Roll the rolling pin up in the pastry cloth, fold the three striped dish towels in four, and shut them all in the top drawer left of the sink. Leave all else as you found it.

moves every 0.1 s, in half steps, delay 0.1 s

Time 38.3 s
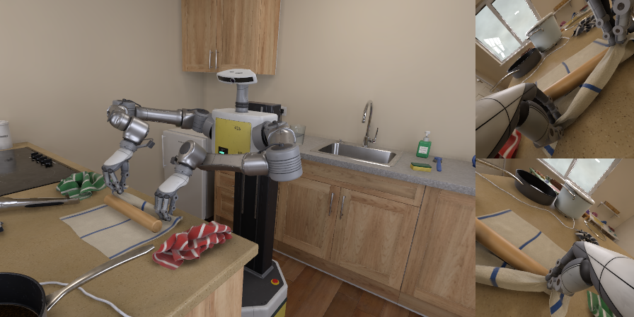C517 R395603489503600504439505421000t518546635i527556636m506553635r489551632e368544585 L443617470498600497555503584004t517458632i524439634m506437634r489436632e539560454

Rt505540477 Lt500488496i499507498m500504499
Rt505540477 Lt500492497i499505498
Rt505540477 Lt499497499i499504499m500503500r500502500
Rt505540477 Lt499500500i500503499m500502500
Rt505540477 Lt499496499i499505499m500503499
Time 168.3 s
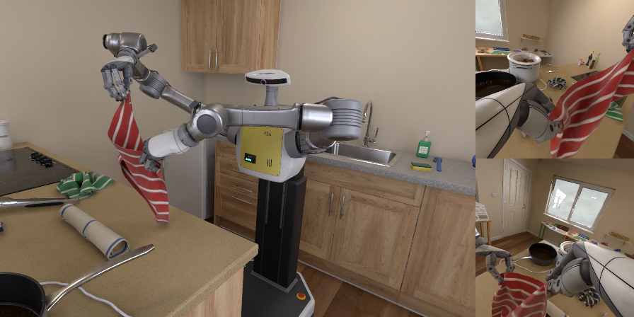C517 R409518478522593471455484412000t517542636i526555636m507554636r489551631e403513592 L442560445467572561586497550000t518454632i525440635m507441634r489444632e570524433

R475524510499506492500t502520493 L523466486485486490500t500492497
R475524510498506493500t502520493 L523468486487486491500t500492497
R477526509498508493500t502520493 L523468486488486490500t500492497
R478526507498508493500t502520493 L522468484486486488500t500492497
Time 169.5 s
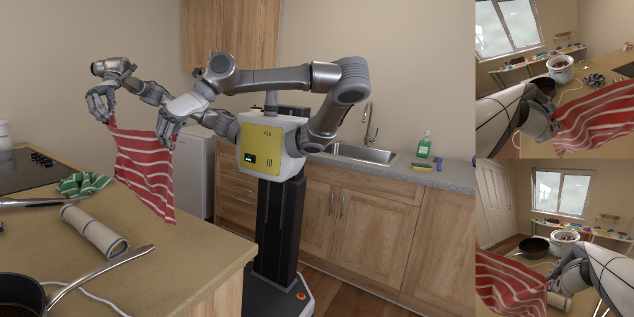C517 R393537482534587464440490421000t517542636i526555636m507554636r489551631e398524602 L455541433471592525565499576000t518454632i525440635m507441634r489444632e577499446

R496510502t502520493 L508486497t500492497
Rt502520493 Lt500492497
Rt502520493 L506498500498500499500t500492497
Rt502520493 L506498500t500492497
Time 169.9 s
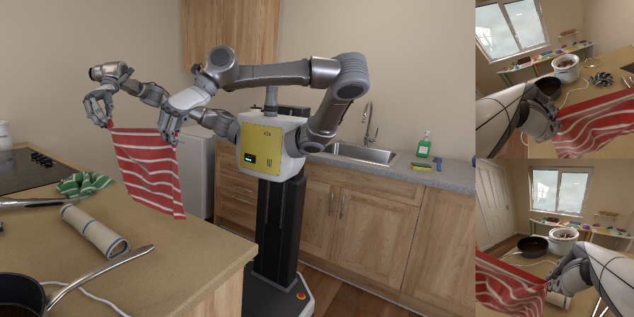C517 R391539482535586463439491421000t517542636i526555636m507554636r489551631e398525603 L457539432473594521562500579000t518454632i525440635m507441634r489444632e577496448

Rt502520493 Lt500492497
Rt502520493 Lt500492497
Rt502520493 Lt500492497
R506496500t502520493 Lt500492497
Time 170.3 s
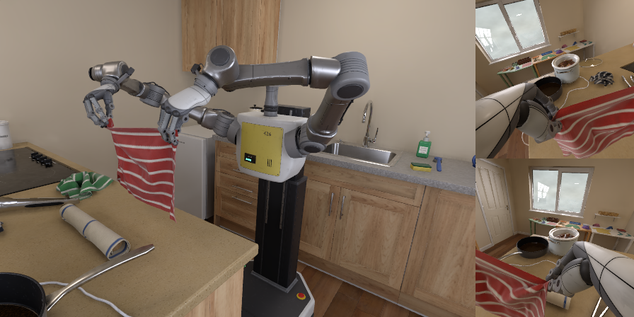C517 R391539482535586463439491421000t517542636i526555636m507554636r489551631e398525603 L457539431474594521562500579000t518454632i525440635m507441634r489444632e577496448

Rt502520493 Lt500492497
Rt502520493 Lt500492497
Rt502520493 Lt500492497
Rt502520493 Lt500492497
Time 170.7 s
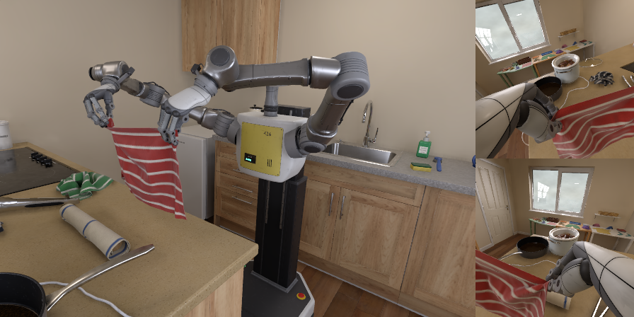C517 R392539482535586463439491421000t517542636i526555636m507554636r489551631e398525603 L457539431474594521562500579000t518454632i525440635m507441634r489444632e577496448

Rt502520493 Lt500492497
Rt502520493 Lt500492497
Rt502520493 Lt500492497
Rt502520493 Lt500492497
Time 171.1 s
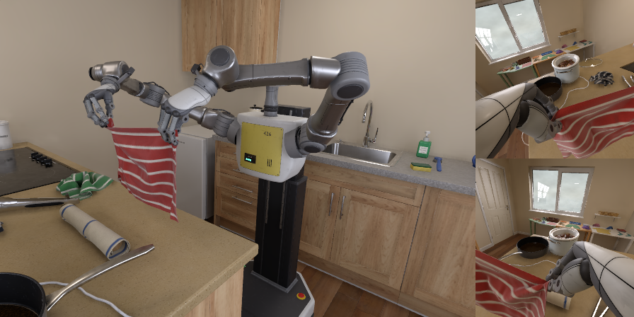C517 R392539482535586463439491421000t517542636i526555636m507554636r489551631e398525603 L457539431474594521562500579000t518454632i525440635m507441634r489444632e577496448

Rt502520493 Lt500492497
Rt502520493 Lt500492497
Rt502520493 Lt500492497
Rt502520493 Lt500492497
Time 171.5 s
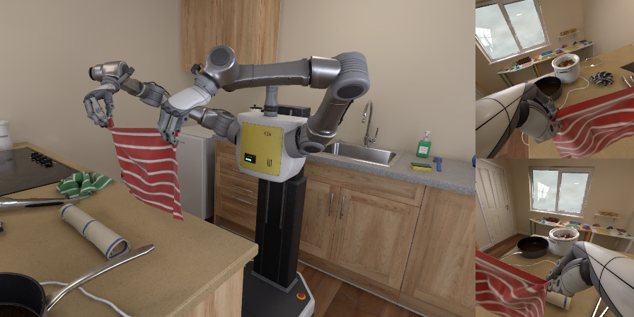C517 R392539482535586463439491421000t517542636i526555636m507554636r489551631e398525603 L457539431474594521562500579000t518454632i525440635m507441634r489444632e577496448

Rt502520493 Lt500492497
Rt502520493 Lt500492497
Rt502520493 Lt500492497
Rt502520493 Lt500492497
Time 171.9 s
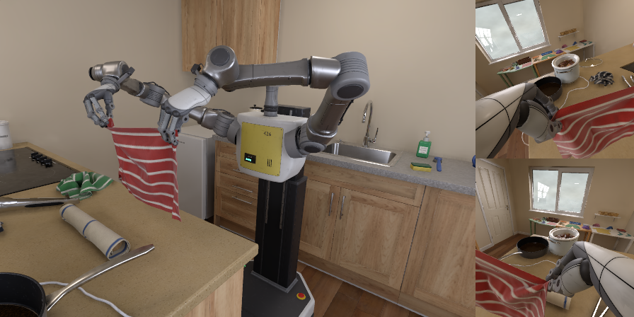C517 R392539482535586463439491421000t517542636i526555636m507554636r489551631e398525603 L457539431474594521562500579000t518454632i525440635m507441634r489444632e577496448

Rt502520493 Lt500492497
Rt502520493 Lt500492497
Rt502520493 Lt500492497
Rt502520493 Lt500492497
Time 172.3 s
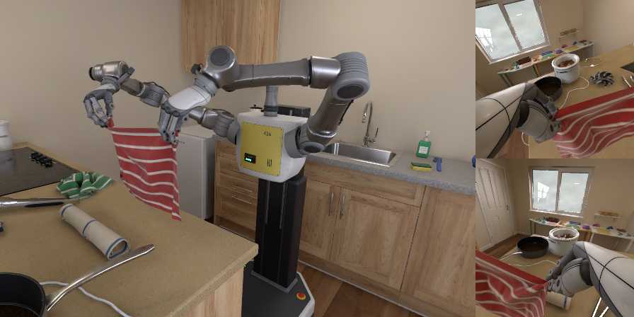C517 R392539482535586463439491421000t517542636i526555636m507554636r489551631e398525603 L457539431474594521562500579000t518454632i525440635m507441634r489444632e577496448

Rt502520493 Lt500492497
Rt502520493 Lt500492497
Rt502520493 Lt500492497
Rt502520493 Lt500492497
Rt502520493 Lt500492497
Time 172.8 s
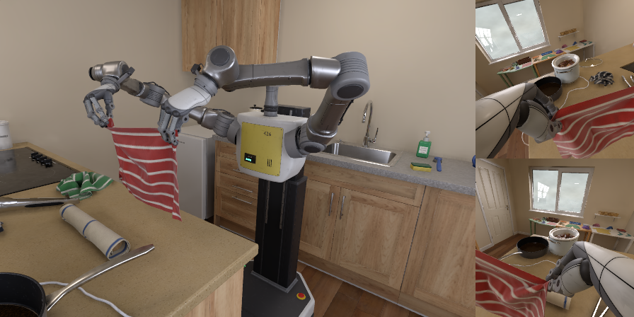C517 R392539482535586463439491421000t517542636i526555636m507554636r489551631e398525603 L457539431474594521562500579000t518454632i525440635m507441634r489444632e577496448

R500498497t502520493 L501500498t500492497
R489506482502502504500t502520493 L489508482496500502500t500492497
R476516466503502508500t502520493 L476518466493500502500t500492497
R472522460504502511500t502520493 L472524460490500502500t500492497
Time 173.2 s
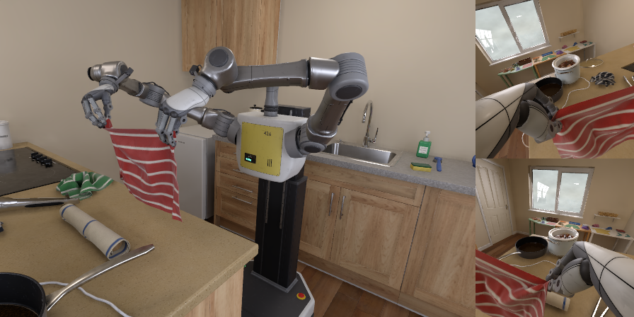C517 R390540480533587464439491422000t517542636i526555636m507554636r489551631e398525601 L455540429473594519562502579000t518454632i525440635m507441634r489444632e575496448

R473524464504502511500t502520493 L476524463490500502500t500492497
R480522472502502510500t502520493 L482522472490498502500t500492497
R486518480502502510500t502520493 L487522478490498502500t500492497
R490520484504502511500t502520493 L490522484490500502500t500492497
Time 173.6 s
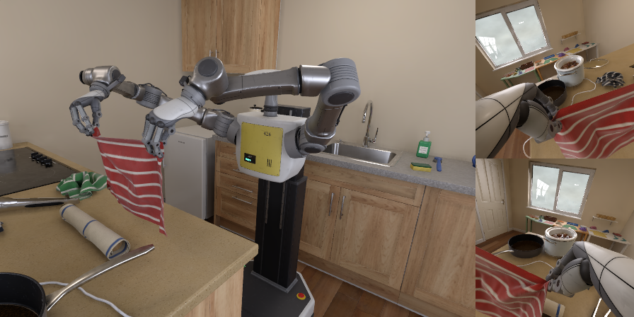C517 R383546472527590466439489422000t517542636i526555636m507554636r489551631e397526593 L449546421473595513561507579000t518454632i525440635m507441634r489444632e570500446

R493522486504502511500t502520493 L495524488490500502500t500492497e485510495
R499526492502500510500t502520493 L498526493490500502500t500492497e490508496
R503528500501500508500t502520493 L503526500493500502500t500492497e495510493
R506528508t502520493 L509530508496500502500t500492497
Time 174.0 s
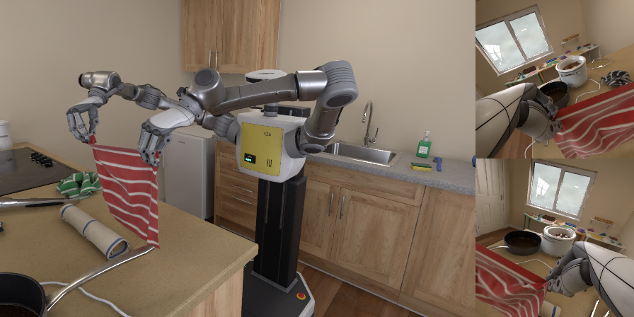C517 R381552470520593468439486422000t517542636i526555636m507554636r489551631e397527590 L447551419472596506561513578000t518454632i525440635m507441634r489444632e568502445

R512528513t502520493 L514530512t500492497
R517530517499500502500t502520493 L517532517497500503500t500492497
R519530521t502520493 L520532523t500492497
R522532527499500502500t502520493 L523532525t500492497
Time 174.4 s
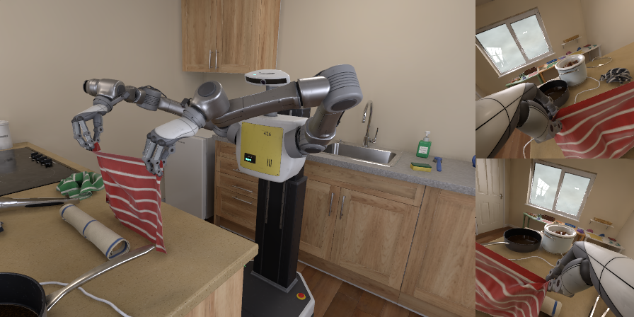C517 R383558472518593467439484422000t517542636i526555636m507554636r489551631e396529594 L449558421470595504561516578000t518454632i525440635m507441634r489444632e570504443

R523532528499500502500t502520493e501502527 L522532527499500502500t500492497
R523532528499500502500t502520493 L523534528t500492497
R522530527499500502500t502520493 L523532525t500492497
R522530524t502520493 L522530524t500492497e508510494
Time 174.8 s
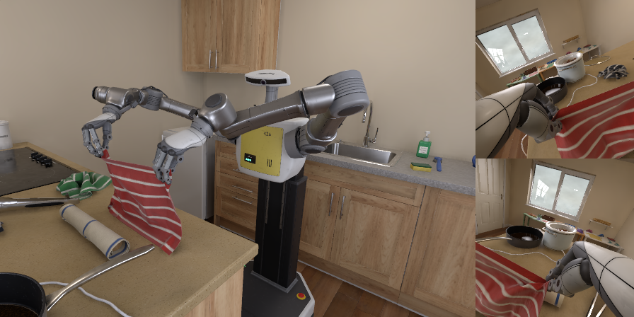C517 R388566478517593466439483422000t517542636i526555636m507554636r489551631e397529601 L454566427470595503561517578000t518454632i525440635m507441634r489444632e574507441

R519526524501500498500t502520493 L520530523t500492497e505508494
R519528524t502520493 L520528523503500500500t500492497
R520528523504500498500t502520493 L522528524504500498500t500492497
R522528524t502520493 L522528524t500492497
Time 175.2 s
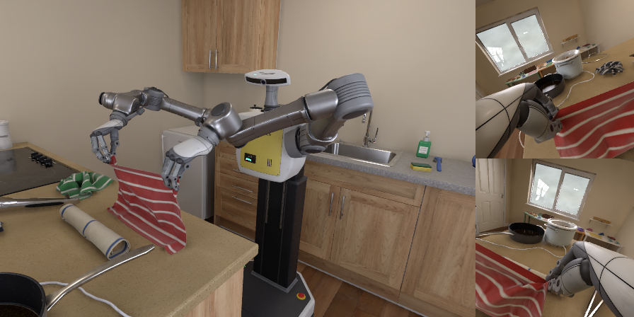C517 R391572483518593466439483423000t517542636i526555636m507554636r489551631e397530607 L457572432470595504561516578000t518454632i525440635m507441634r489444632e576509439

R522526524t502520493 L522528524501500498500t500492497
R520526525503500497500t502520493 L520526525503500497500t500492497
R520526525t502520493 L522526524t500492497
R520526525504498498500t502520493 L522526524t500492497
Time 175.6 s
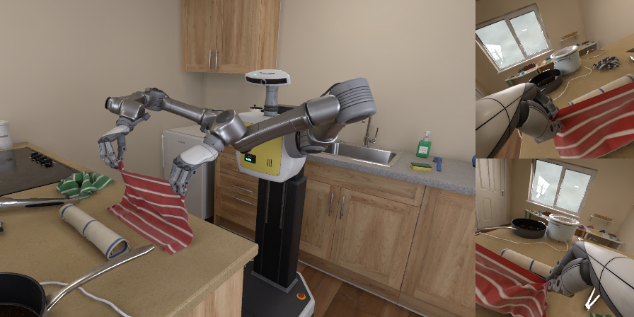C517 R396579488519593468439486422000t517542636i526555636m507554636r489551631e397531611 L462578437471596505561514578000t518454632i525440635m507441634r489444632e578512438

R520524525t502520493 L523526525504500498500t500492497
R523524525501500498500t502520493 L523526525t500492497e503506497
R523524525503500497500t502520493 L522526527503500497500t500492497
R522524527t502520493 L522524527t500492497
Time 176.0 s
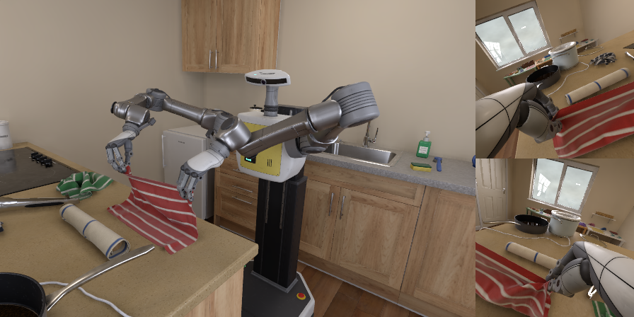C517 R400584493520593469439487422000t517542636i526555636m507555636r489551631e398532615 L466584442472596507561512578000t518454632i525440635m507441634r489444632e579514437

R522524527504500498500t502520493 L522524527504500498500t500492497
R523524528t502520493 L523524525t500492497
R522522527t502520493 L523524525t500492497
R522522527503500497500t502520493 L522522527503502497500t500492497
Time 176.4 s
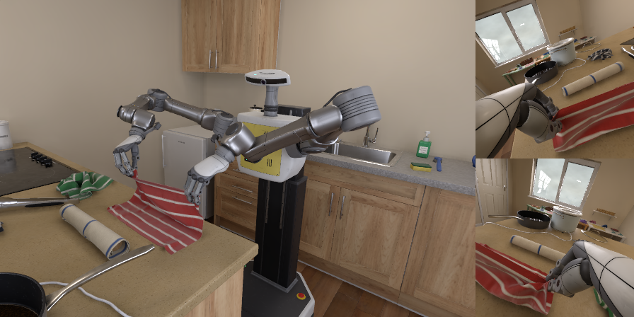C517 R404590499521593471439490422000t517542636i526555636m507555636r489551631e399532619 L470590448473596508561510579000t518454632i525440635m507441634r489444632e580516436

R522520527505500497500t502520493 L523522528504502495500t500492497
R523520528507500495500t502520493 L522520527507500495500t500492497
R523520528508500494500t502520493 L523520525507500495500t500492497e497500500
R523520528508500494500t502520493 L523520528508500494500t500492497
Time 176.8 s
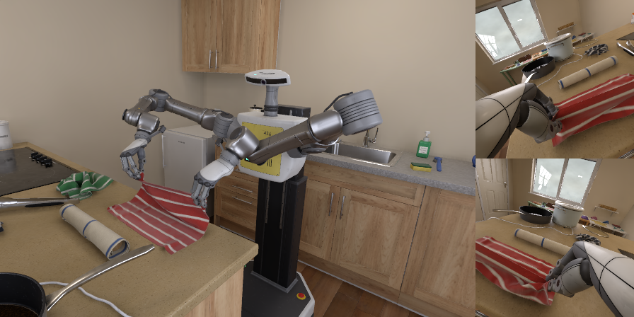C517 R409595505524594474438494422000t517542636i526555636m507555636r489551631e399533622 L474595454476596512561506579000t518454632i525440635m507441634r489444632e581519435

R522520527508500494500t502520493 L523520528508500494500t500492497
R523520528508500494500t502519493 L523520528508500494500t500492497
R523518528510498495500t502519493 L525518527508500494500t500492497
R523516528510498495500t502520493 L523518528508500494500t500492497
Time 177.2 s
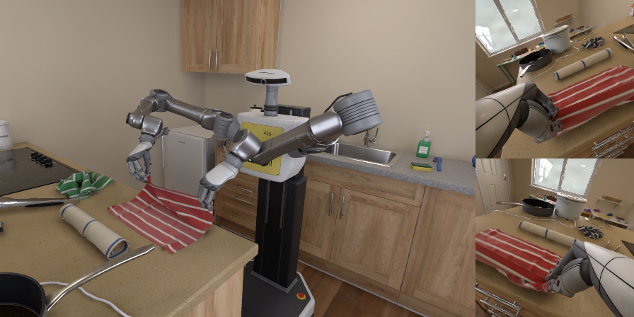C517 R413600511528594480438501421000t517542636i526555636m507555636r489551631e400533625 L479599460480597517562499579000t518454632i525440635m507441634r489444632e581519434

R523516528508500494500t502520493 L523518528508500494500t500492497
R522516527507500495500t502520493 L522516527507500495500t500492497e496498502
R520514523505500497500t502519493e503496503 L518514528507502495500t500492497e475442526
R520512523507500495500t502519493 L519514527507502495500t500492497e448378563
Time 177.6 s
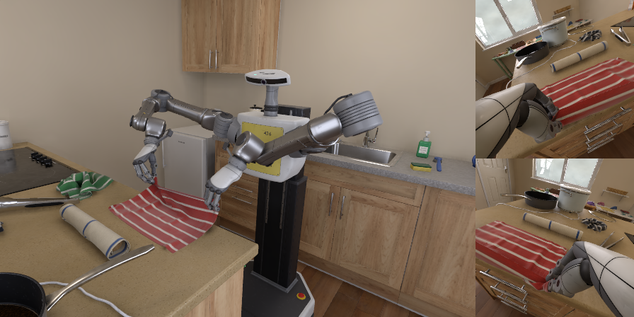C517 R418604517532594485439508421000t517542636i526555636m507555636r489551631e401534627 L484603466484596522561492579000t518454632i525440635m507441634r489444632e581520434

R522514530508500494500t502519493 L522512527507500495500t500492497e434360586
R519512527507500495500t502520493 L523508520505498494500t500492497e446400572
R511504512t502520493 L516504509t500492497e472454539
Rt502520493 Lt500492497
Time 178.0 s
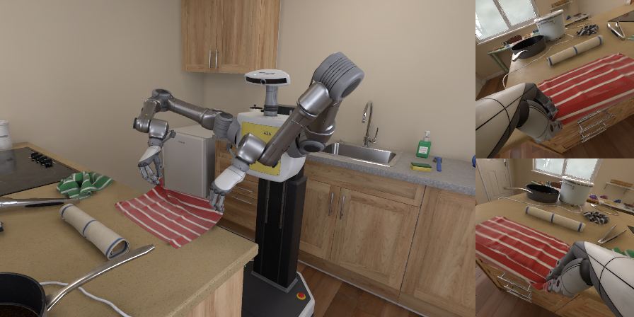C517 R422606522535593489439514422000t517542635i526555636m507554636r489551631e402533629 L487606471487596526561487578000t518454632i525440635m507441634r489444632e570496448

Rt502519493 Lt500492497
R503498500t502519493 Lt500492497
Rt502520493 Lt500492497
Rt502520493 Lt500492497
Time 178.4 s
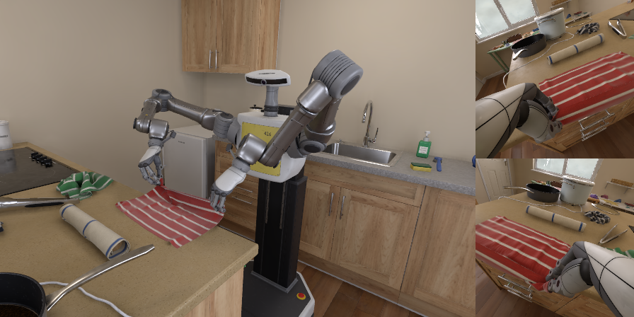C517 R422607521535593489439514422000t517542635i526555636m507554636r489551631e402533629 L488606470488596526561486578000t518454632i525440635m507441634r489444632e569495450

Rt502520493 L502498501t500492497
Rt502520493 L502498501t500492497
Rt502520493 Lt500492497
Rt502520493 Lt500492497
Rt502520493 Lt500492497
R503496500t502520493 L503498500t500492497
R501488498t502520493 L500486494t500492497e507496501
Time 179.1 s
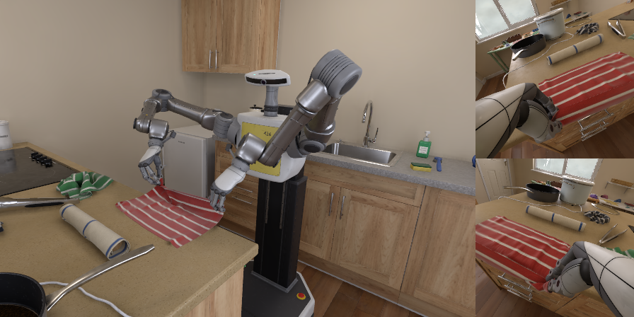C517 R422607522535593489439514422000t517542635i526555636m507554636r489551631e402533629 L488606471488596526561486578000t518454632i525440635m507441634r489444632e569494450

R498478496501500498500t502520493 L495474490503500500500t500492497e515492505
R498474493t502520493 L494468489504500498500t500492497e517492504
R497476492503500497500t502520493 L492470485t500492497e516494503
R495478490504500498500t502520493 L490474484501500498500t500492497e511498502
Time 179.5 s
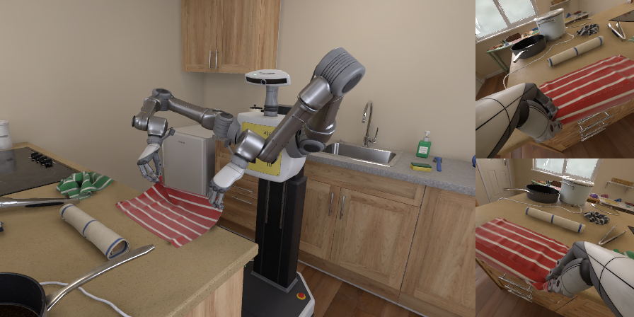C517 R421603521536593490439515422000t517542635i526555636m507554636r489551631e402532629 L486602469489595528561484578000t518454632i525440635m507441634r489444632e572493451

R494482489t502520493 L490478484501500498500t500492497e508500499
R492484488501500498500t502520493 L489480480503500497500t500492497e504502498
R491486487503500497500t502520493 L487482478503500497500t500492497e500502497
R490488484504500498500t502520493 L486484480502500494500t500492497e494504498
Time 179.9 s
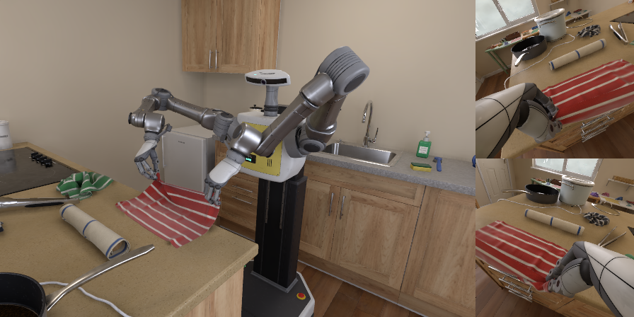C517 R419599518537592492439517422000t517542635i526555636m507554636r489551631e401532627 L483597465490595530561482577000t518454632i525440635m507441634r489444632e574492451

R487488481504500498500t502520493 L483486477502500494500t500492497e490506496
R487490481504500498500t502519493 L483488474502500494500t500492497e490508494
R486490480503500497500t502519493 L483488474504500495500t500492497e489510491
R486492480503500497500t502520493 L484492476504500495500t500492497e483508496
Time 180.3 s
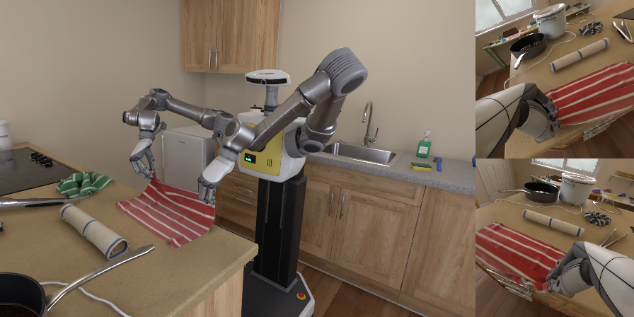C517 R416597515539592494440521423000t517542635i526555636m507554636r489551631e400532623 L479595461495595532560478577000t518454632i525440635m507441634r489444632e573493450

R486496480504500498500t502520493 L484494476501500496500t500492497
R486498480504500498500t502519493 L481498476502502494500t500492497
R486500480505500497500t502519493 L481500476504502493500t500492497
R484506481t502519493 L483506477505500494500t500492497
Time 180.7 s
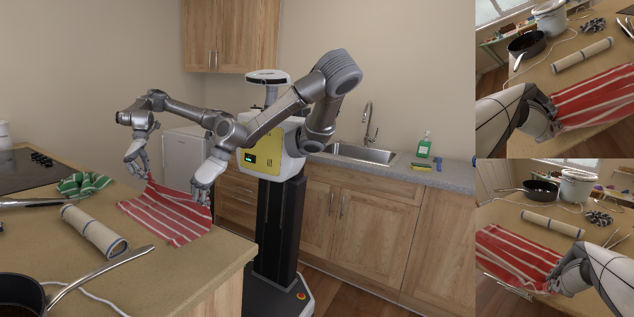C517 R413597510541591497440525424000t517542635i526555636m507554636r489551631e398533617 L475594455499594534559473576000t518454632i525440635m507441634r489444632e569494450

R486508480503500497500t502520493 L484510476504500495500t500492497
R486508480504500498500t502520493 L484512476502500494500t500492497
R486510480504500498500t502519493 L484512476504502493500t500492497
R487512481504500498500t502519493 L484514478505502494500t500492497
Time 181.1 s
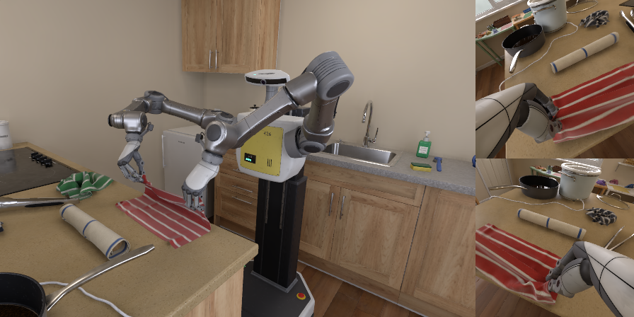C517 R409598506544590500441529424000t517542635i526555636m507554636r489551631e396535612 L471596450504593538558467575000t518454632i525440635m507441634r489444632e563496449

R487514481503500497500t502519493 L484516478505500494500t500492497
R487514481503500497500t502519493 L484518478502500494500t500492497
R487514481504500498500t502519493 L487516478502500494500t500492497e467524492
R487514484505502497500t502519493 L486516480504500495500t500492497e467526492
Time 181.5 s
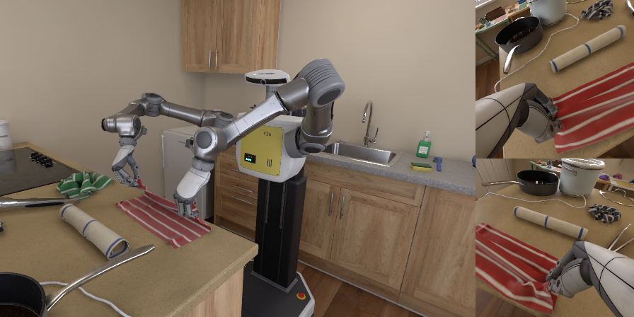C517 R406602502546589503442532425000t517542635i526555636m507554636r489551631e395537606 L467600446509591541557462573000t518454632i525440635m507441634r489444632e557501447

R489514485505500497500t502519493 L487518481505500494500t500492497
R487516484504500498500t502519493 L489520482504502493500t500492497
R489516482504500498500t502519494 L489520482502502494500t500492497
R490518484504500498500t502519494e498508469 L489522482504500495500t500492497
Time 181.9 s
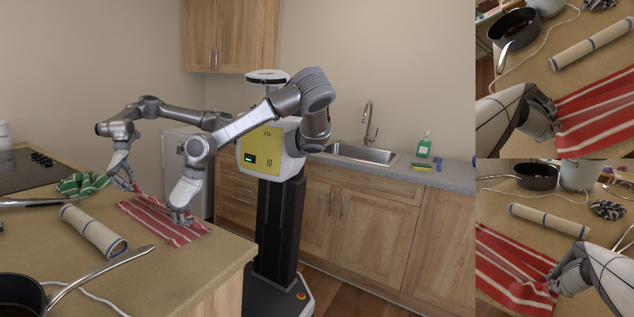C517 R402605498548587506443537426000t517542635i526555636m507554636r489551631e394540601 L464604442514589544555456571000t518454632i525440635m507441634r489444632e552507446

R492518485505500497500t502519493 L490524484504500495500t500492497
R491520487505500497500t502519493 L491526487504502495500t500492497
R492520488t502519493 L492526488504502495500t500492497
R495512493501500498500t502519493 L495516490503500497500t500492497
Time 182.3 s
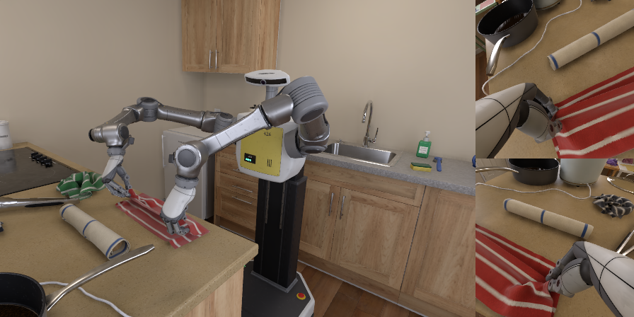C517 R400610495551586510444541428000t517543635i526555636m507555636r489551631e393542595 L461609438518587547554452569000t518454632i525440635m507441634r489444632e547513444

Rt502519493 L500504497t500492497
Rt502519493 Lt500492497
Rt502519493 Lt500492497
Rt502519493 Lt500492497
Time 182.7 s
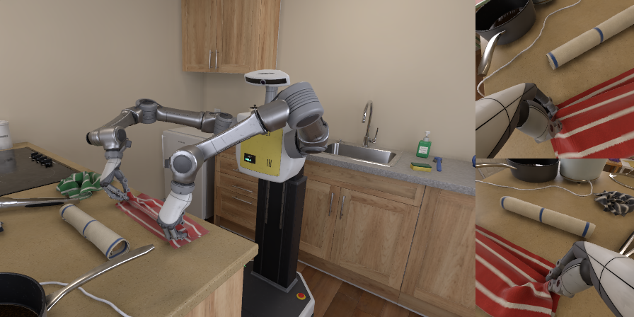C517 R399612494552585510445542428000t517543635i526555636m507555636r489551631e393543593 L460611437519586548553450568000t518454632i525440635m507441634r489444632e545516443

Rt502519493 Lt500492497
R501500498t502519493 L503500497t500492497
Rt502519493 Lt500492497
R500498500t502519493 L504498498t500492497
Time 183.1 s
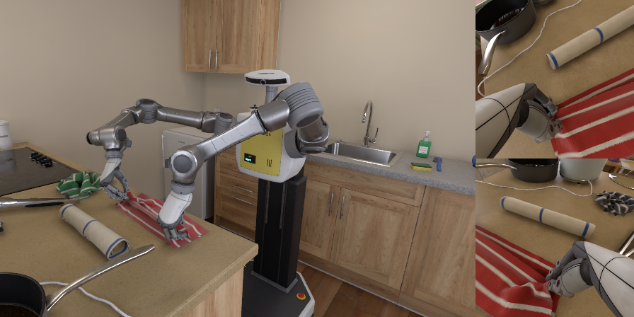C517 R399612494552585510445542428000t517543635i526555636m507555636r489551631e393543593 L460611437519586548553450568000t518454632i525440635m507441634r489444632e545516443

Rt502519493 Lt500492497
Rt502519493 Lt500492497
Rt502519493 Lt500492497
Rt502519493 Lt500492497
Rt502519493 Lt500492497
Rt502519493 Lt500492497
Rt502519493 Lt500492497
Rt502519493 Lt500492497
Rt502519493 Lt500492497
Rt502519493 Lt500492497
Rt502519493 Lt500492497
Rt502519493 Lt500492497
Rt502519493 Lt500492497
Rt502519493 Lt500492497
Rt502519493 Lt500492497
Rt502519493 Lt500492497
Rt502519493 Lt500492497
Rt502519493 Lt500492497
Rt502519493 Lt500492497
Rt502519493 Lt500492497
Rt502519493 Lt500492497
Rt502519493 Lt500492497
Rt502519493 Lt500492497
Rt502519493 Lt500492497
Rt502519493 Lt500492497
Rt502519493 Lt500492497
Rt502519493 Lt500492497
Rt502519493 Lt500492497
Rt502519493 Lt500492497
Rt502519493 Lt500492497
Rt502519493 Lt500492497
Rt502519493 Lt500492497
Rt502519493 Lt500492497
Rt502519493 Lt500492497
Rt502519493 Lt500492497
Rt502519493 Lt500492497
Rt502519493 Lt500492497
Rt502519493 Lt500492497
Rt502519493 Lt500492497
Rt502519493 Lt500492497
Rt502519493 Lt500492497
Rt502519493 Lt500492497
Rt502519493 Lt500492497
Rt502519493 Lt500492497
Rt502519493 Lt500492497
Rt502519493 Lt500492497
Rt502519493 Lt500492497
Rt502519493 Lt500492497
Rt502519493 Lt500492497
Rt502519493 Lt500492497
Rt502519493 Lt500492497
Rt502519493 Lt500492497
Rt502519493 Lt500492497
Rt502519493 Lt500492497
Rt502519493 Lt500492497
Rt502519493 Lt500492497
Rt502519493 Lt500492497
Rt502519493 Lt500492497
Rt502519493 Lt500492497
Rt502519493 Lt500492497
Rt502519493 Lt500492497
Rt502519493 Lt500492497
Rt502519493 Lt500492497
Rt502519493 Lt500492497
Rt502519493 Lt500492497
Rt502519493 Lt500492497
Rt502519493 Lt500492497
Rt502519493 Lt500492497
Rt502519493 Lt500492497
Rt502519493 Lt500492497
Rt502519493 Lt500492497
Rt502519493 Lt500492497
Rt502519493 Lt500492497
Rt502519493 Lt500492497
Rt502519493 Lt500492497
Rt502519493 Lt500492497
Rt502519493 Lt500492497
Rt502519493 Lt500492497
Rt502519493 Lt500492497
Rt502519493 Lt500492497
Rt502519493 Lt500492497
Rt502519493 Lt500492497
Rt502519493 Lt500492497
Rt502519493 Lt500492497
Rt502519493 Lt500492497
R501498498t502519493 L501500498t500492497
R498500496t502519493 L501504496t500492497
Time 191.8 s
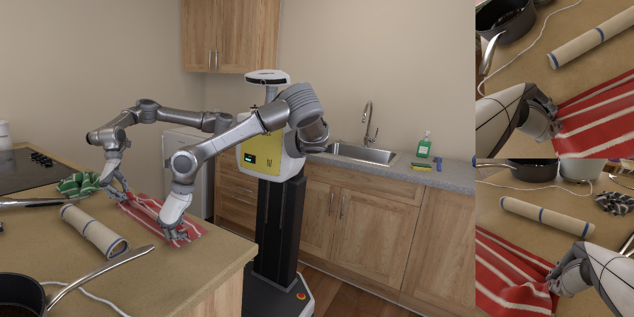C517 R398612493552585510445542428000t517542635i526555636m507555636r489551631e393543593 L460611436519586548553450568000t518454632i525440635m507441634r489444632e545516443

R497502495t502519493 L500506494t500492497
R497502495t502519493 L500504494t500492497
R495500496t502519493 L500504494t500492497
R495500496t502519493 L500502494t500492497
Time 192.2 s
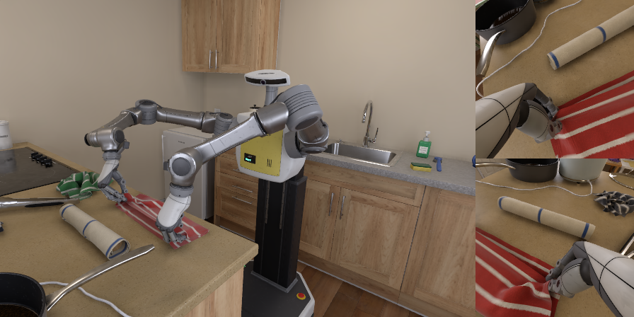C517 R397613492552585510445542428000t517542635i526555636m507555636r489551631e393544592 L459613435519586548553450568000t518454632i525440635m507441634r489444632e544518443

Rt502519493 L500500497t500492498
Rt502519493 L503500500500500500500t500492498
Rt502519493 Lt500492497
Rt502519493 Lt500492497i498508497m500503499r500501500
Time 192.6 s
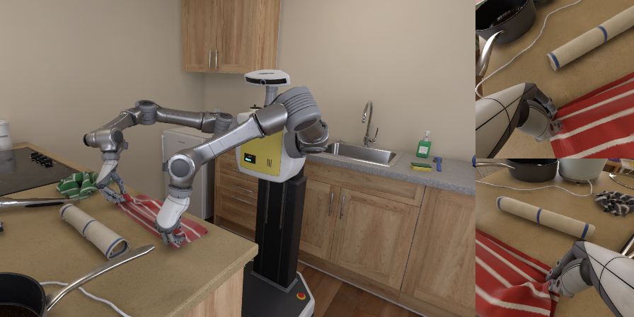C517 R396613492552585510445542428000t517543635i526555636m507555636r489551631e393545591 L459614435519586548553450568000t518453633i525440635m507441634r489444632e543519443

R503496500t502519493 Lt500492497
Rt502519493 Lt500492497
Rt502518494i497490496m499495498r500501500 Lt500493497i499507497m500502499r500499500
Rt501508497i499498499m499502499r500507501 L503496500t499500499i500501499m500498500r499494500
Rt499495499i500510500m500511500r500514501 Lt498511501i500493500m500492501r500488500
Rt498489499i500515500m500516500r500517500 Lt497515502i500490500m500489501r500491499
